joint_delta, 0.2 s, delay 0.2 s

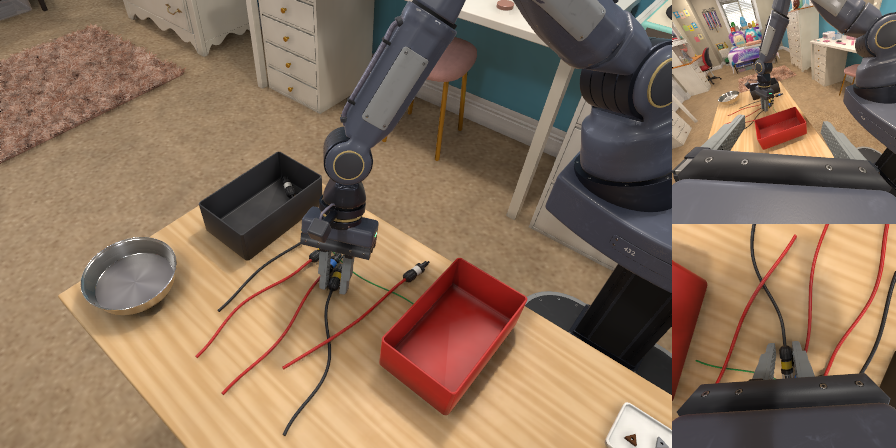R joints 26 42 -11 93 14 25 109, 497 -413 18, 28 13 -95, 42 -91 0, 23. L joints 4 39 4 90 49 78 41, 467 25 280, -23 -92 -31, -91 31 -26, 110. Torso joints 515. Camera 843 -86 657, -51 -47 -72, -67 74 -1

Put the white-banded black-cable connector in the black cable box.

R499501499499500501501498
